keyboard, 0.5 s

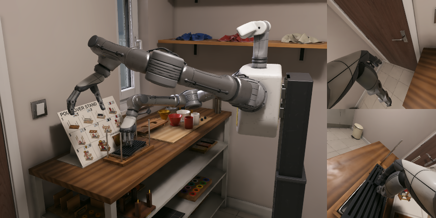R -187 642 1576, 0 100 0, -38 0 -92, 2, tips 17 40 134, 26 59 135, 7 58 135, -11 44 65. L -304 335 1192, 0 100 0, 90 -1 43, 104, tips 9 10 133, 25 -112 135, 7 -113 135, -11 -113 131. Base. Camera 1564, 0 27 96, 100 1 0

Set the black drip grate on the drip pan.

R> r9 x2 ring 0 2 -3
